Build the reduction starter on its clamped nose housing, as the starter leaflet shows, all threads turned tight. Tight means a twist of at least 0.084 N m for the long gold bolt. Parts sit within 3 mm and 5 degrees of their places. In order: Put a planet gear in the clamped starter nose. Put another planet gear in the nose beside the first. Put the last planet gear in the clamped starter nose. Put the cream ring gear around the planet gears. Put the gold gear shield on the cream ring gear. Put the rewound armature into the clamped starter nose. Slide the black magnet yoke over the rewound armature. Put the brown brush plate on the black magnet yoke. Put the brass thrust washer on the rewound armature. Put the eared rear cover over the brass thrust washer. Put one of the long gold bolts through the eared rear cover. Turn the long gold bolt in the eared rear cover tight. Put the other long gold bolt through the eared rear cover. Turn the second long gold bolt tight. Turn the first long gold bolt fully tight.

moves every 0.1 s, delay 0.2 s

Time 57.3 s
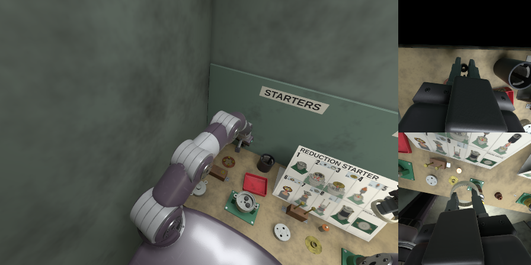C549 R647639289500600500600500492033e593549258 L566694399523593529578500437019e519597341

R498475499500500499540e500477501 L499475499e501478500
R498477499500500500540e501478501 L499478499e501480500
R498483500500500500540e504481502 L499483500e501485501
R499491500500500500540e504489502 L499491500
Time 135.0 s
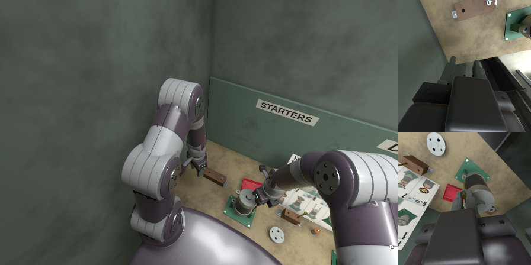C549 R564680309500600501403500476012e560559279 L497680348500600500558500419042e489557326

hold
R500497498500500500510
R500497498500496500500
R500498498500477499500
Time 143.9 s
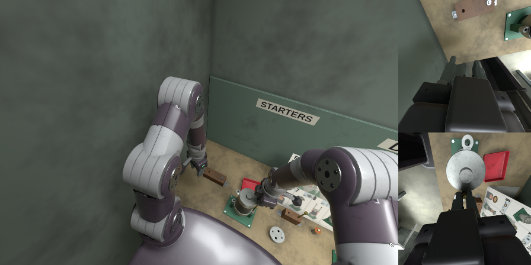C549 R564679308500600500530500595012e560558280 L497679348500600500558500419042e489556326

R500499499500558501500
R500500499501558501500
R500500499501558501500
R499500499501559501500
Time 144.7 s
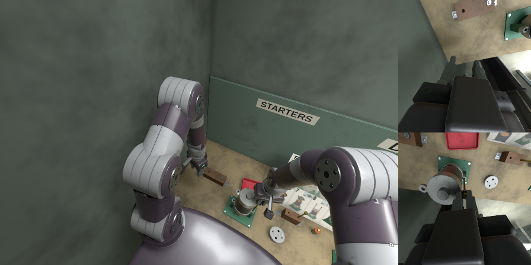C549 R564679309501600500596499472012e560558280 L497679348500600500558500419042e489556326

R499499499501558501500
R499500499501559501500
R499500499501558501500
R499499499501558501500
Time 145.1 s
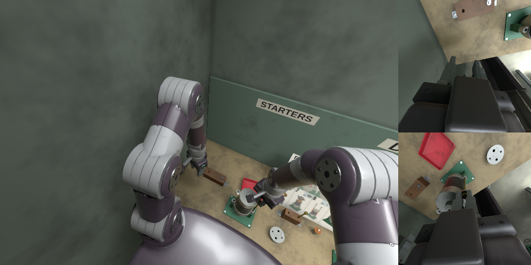C549 R564679308501600500544500410012e560558280 L497679348500600500558500419042e489556326

R499499499501558501500
R499499499501559501500
R499499499501559501500
R499499499501558501500
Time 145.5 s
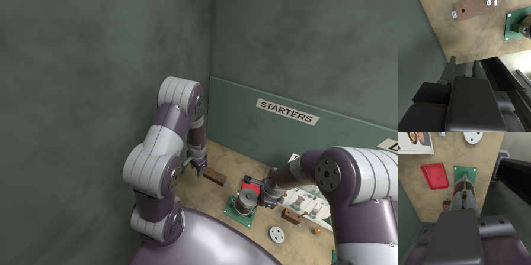C549 R564679308501600500463501407012e560558280 L497679348500600500558500419042e489556326

R499500499501554501500
R499499499500535501500
R499499499500514501500
hold
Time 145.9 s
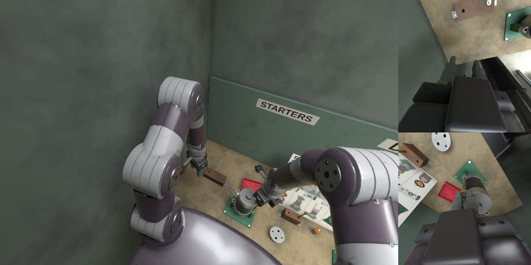C549 R564679308501600500407501464012e560558279 L497679348500600500558500419042e489556326

hold
R499499499500500500510
hold
hold
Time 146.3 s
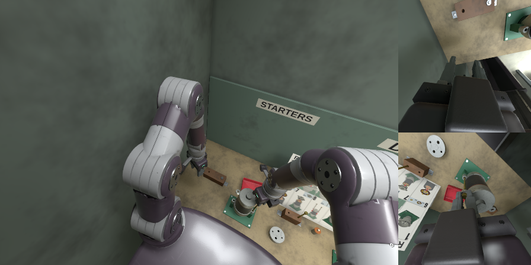C549 R564679308500600500403500476012e560558279 L497679348500600500558500419042e489556326

R500499499
R501499499500496500500
R500499499500477500500
R500499499500456499500
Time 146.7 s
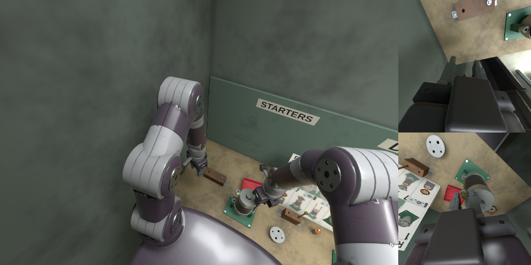C549 R564679308500600500403500476022e560558279 L497679348500600500558500419042e489556326

R500499499500444499500e500502497 Le500500501
R500500499500441499500
R500500499500441500500
R500499498500442500500
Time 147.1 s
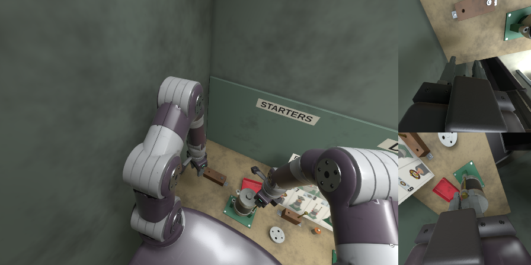C549 R564679308501600500428501431022e560558279 L497679348500600500558500419042e489556326

R500499499500442499500
R500499499500442499500
R499500499500441499500
R500500498500441499500
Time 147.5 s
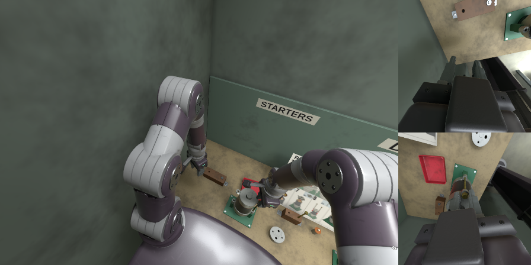C549 R564678308500600501504501400022e560558279 L497679348500600500558500419042e489556327

R500500498500442499500
R500499499499442499500
R500499499499442499500
R500499499500441499500
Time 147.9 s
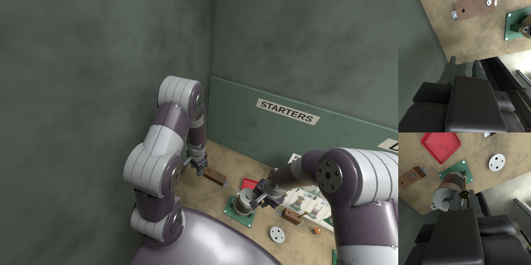C549 R564679308500600501577500436022e560558279 L497679348500600500558500419042e489556326

R500499499500441499500
R500499499500441499500
R500500499500442499500
R500500499500442499500
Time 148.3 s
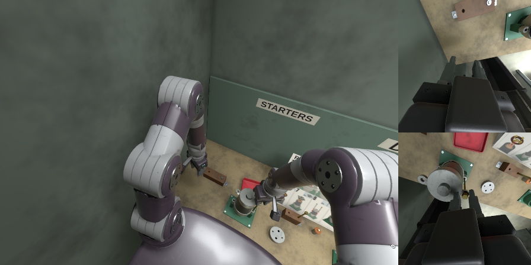C549 R564679308500600501599500514022e560557279 L497679348500600500558500419042e489556326

R500499499500442499500
R500499498500445499500
R500500498500465499500
R500500499500486500500
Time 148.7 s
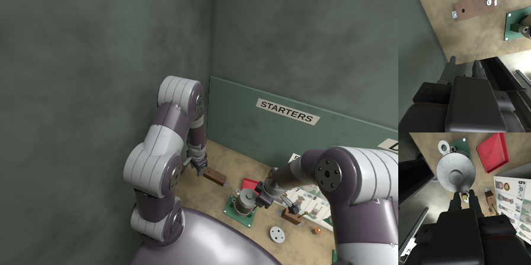C549 R564679309500600501556499583022e560557279 L497679348500600500558500419042e489556326

hold
R500499499500500500478
hold
hold
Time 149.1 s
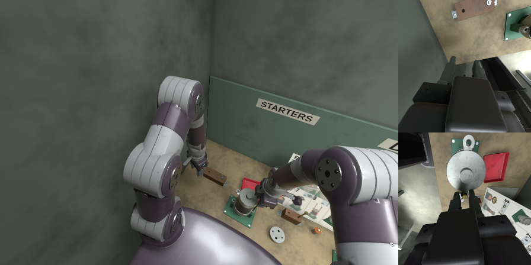C549 R564679308500600501527499596022e560558280 L497679348500600500558500419042e489556326

hold
R500499499500504500500
R500499499500522500500
R500499499500541500500
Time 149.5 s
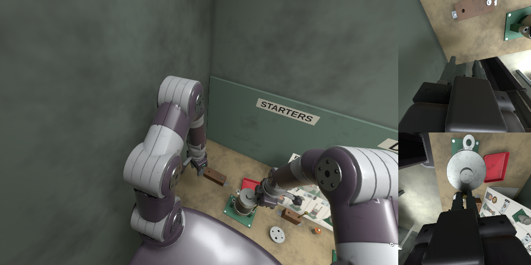C549 R564679308500600500527499596012e560558280 L497679348500600500558500419042e489556327

R500499499500551501500
R500499499501553501500
R500499499501553501500
R500499499501553501500
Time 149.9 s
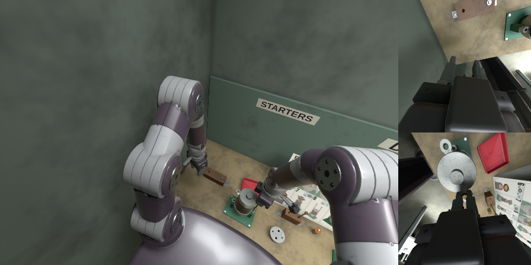C549 R564679308500600500569500573012e560558280 L497679348500600500558500419042e489556327

R500499499500553501500
R499499499500553501500
R499499499500553501500
R499499499501553501500
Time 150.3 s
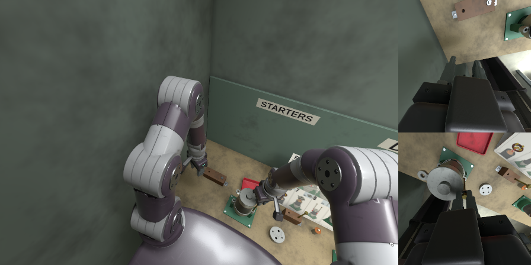C549 R564679308500600500600500505012e560558280 L497679348500600500558500419042e489556327

R499499499501553501500
R499499499501553501500
R499499499500554501500
R499499499501554501500
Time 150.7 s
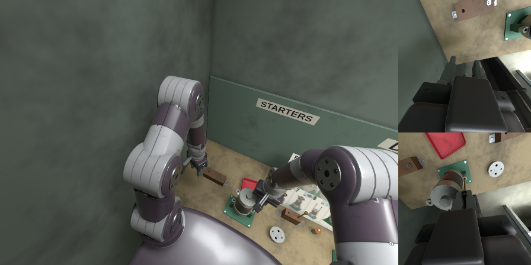C549 R564679308501600500576500435012e560558280 L497679348500600500558500419042e489556327

R499499499501553501500
R499499499501553501500
R499499499501553501500
R499499499501554501500
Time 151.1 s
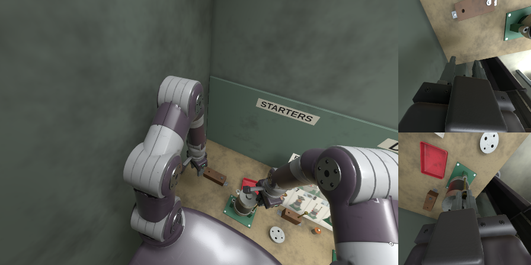C549 R564679308501600500509500400012e560558280 L497679348500600500558500419042e489556326

R499499499501554501500
R499499499501553501500
R499499499500553501500
R499499499500550501500
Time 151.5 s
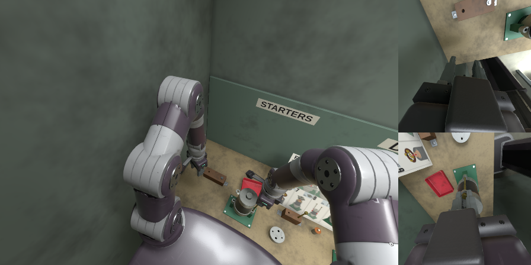C549 R564679308501600500438501422012e560558280 L497679348500600500558500419042e489556326

R499499499501532501500
hold
R499499499500502500500
hold
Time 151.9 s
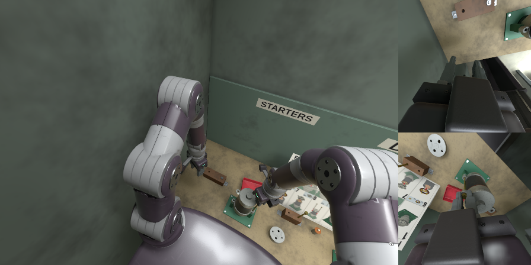C549 R564679308500600500403501475012e560558280 L497679348500600500558500419042e489556326

hold
R499499499500500500510
hold
hold
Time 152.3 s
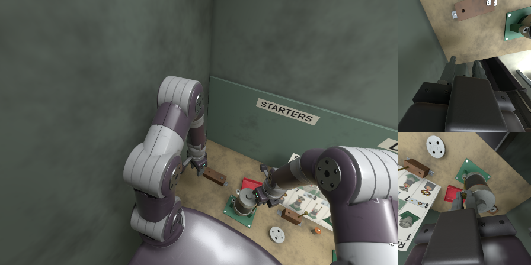C549 R564679308501600500403501477012e560558280 L497679348500600500558500419042e489556326

R500499499
R500499499500496500500
R500499499500476500500e500502497 Le500500501
R500500499500455500500
